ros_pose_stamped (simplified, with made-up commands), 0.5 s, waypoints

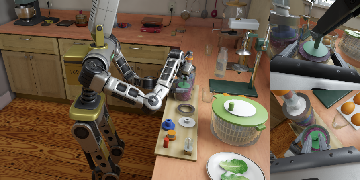R 503 75 1059, 31 49 -81, 84 -54 0, 22. L 504 76 1008, 99 14 -9, 14 -99 0, 100. Base. Camera 334 -1221 1703, -7 87 -49, 100 9 0
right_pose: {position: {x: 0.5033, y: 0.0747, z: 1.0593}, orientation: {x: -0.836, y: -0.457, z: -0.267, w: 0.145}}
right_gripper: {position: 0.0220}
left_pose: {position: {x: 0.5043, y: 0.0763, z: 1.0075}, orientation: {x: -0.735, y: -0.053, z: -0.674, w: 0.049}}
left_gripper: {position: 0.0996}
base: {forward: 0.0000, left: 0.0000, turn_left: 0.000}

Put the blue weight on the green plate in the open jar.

right_pose: {position: {x: 0.5027, y: 0.0738, z: 1.0791}, orientation: {x: -0.836, y: -0.456, z: -0.268, w: 0.146}}
right_gripper: {position: 0.0221}
left_pose: {position: {x: 0.5042, y: 0.0763, z: 1.0074}, orientation: {x: -0.734, y: -0.052, z: -0.675, w: 0.046}}
left_gripper: {position: 0.0896}
